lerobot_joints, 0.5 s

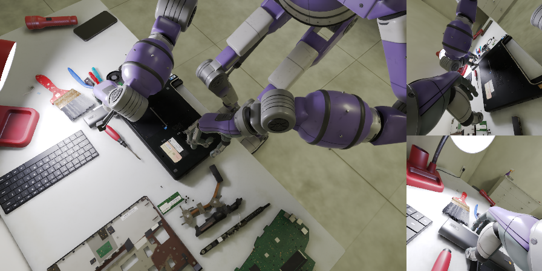R joints 63 -1 -33 62 -29 -107 115, 519 -174 20, 0 -17 -98, 0 -98 17, 39, tips 15 20 124, 24 74 125, 5 75 125, -10 40 58. L joints 32 52 -30 130 32 -44 -26, 415 144 126, 41 10 -91, -35 93 -6, 36, tips 15 -21 124, 24 -72 125, 7 -72 125, -10 -40 66. Torso joints 229. Base. Camera 655 340 788, -35 -30 -89, -76 65 8
{"right_j1.pos": 62.9, "right_j2.pos": -1.2, "right_j3.pos": -32.6, "right_j4.pos": 61.9, "right_j5.pos": -29.3, "right_j6.pos": -106.6, "right_j7.pos": 115.5, "right_grip.pos": 41, "right_thumb_x.pos": 14.8, "right_thumb_y.pos": 20.2, "right_thumb_z.pos": 124.2, "right_index_x.pos": 24.0, "right_index_y.pos": 74.1, "right_index_z.pos": 125.0, "right_middle_x.pos": 5.5, "right_middle_y.pos": 74.5, "right_middle_z.pos": 124.9, "right_ring_x.pos": -9.8, "right_ring_y.pos": 40.3, "right_ring_z.pos": 58.4, "left_j1.pos": 31.8, "left_j2.pos": 52.4, "left_j3.pos": -30.4, "left_j4.pos": 129.8, "left_j5.pos": 31.9, "left_j6.pos": -44.3, "left_j7.pos": -26.2, "left_grip.pos": 37, "left_thumb_x.pos": 15.1, "left_thumb_y.pos": -21.5, "left_thumb_z.pos": 124.2, "left_index_x.pos": 23.9, "left_index_y.pos": -72.5, "left_index_z.pos": 125.0, "left_middle_x.pos": 6.5, "left_middle_y.pos": -72.3, "left_middle_z.pos": 125.3, "left_ring_x.pos": -10.0, "left_ring_y.pos": -40.2, "left_ring_z.pos": 66.0, "t1.pos": 228.5, "forward.pos": 0.0, "left.pos": 0.0, "turn_left.pos": 0.0}

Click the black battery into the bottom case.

{"right_j1.pos": 62.4, "right_j2.pos": -0.1, "right_j3.pos": -32.6, "right_j4.pos": 69.3, "right_j5.pos": -30.0, "right_j6.pos": -112.0, "right_j7.pos": 111.8, "right_grip.pos": 25, "right_thumb_x.pos": 19.0, "right_thumb_y.pos": 60.6, "right_thumb_z.pos": 109.0, "right_index_x.pos": 21.6, "right_index_y.pos": 51.8, "right_index_z.pos": 119.0, "right_middle_x.pos": 5.4, "right_middle_y.pos": 53.3, "right_middle_z.pos": 117.9, "right_ring_x.pos": -9.8, "right_ring_y.pos": 41.3, "right_ring_z.pos": 56.4, "left_j1.pos": 31.8, "left_j2.pos": 52.4, "left_j3.pos": -30.4, "left_j4.pos": 129.9, "left_j5.pos": 31.9, "left_j6.pos": -44.3, "left_j7.pos": -26.1, "left_grip.pos": 37, "left_thumb_x.pos": 15.1, "left_thumb_y.pos": -21.8, "left_thumb_z.pos": 124.3, "left_index_x.pos": 24.8, "left_index_y.pos": -72.2, "left_index_z.pos": 125.7, "left_middle_x.pos": 6.5, "left_middle_y.pos": -72.4, "left_middle_z.pos": 125.2, "left_ring_x.pos": -10.0, "left_ring_y.pos": -40.0, "left_ring_z.pos": 65.9, "t1.pos": 228.6, "forward.pos": 0.0, "left.pos": 0.2, "turn_left.pos": 0.0}
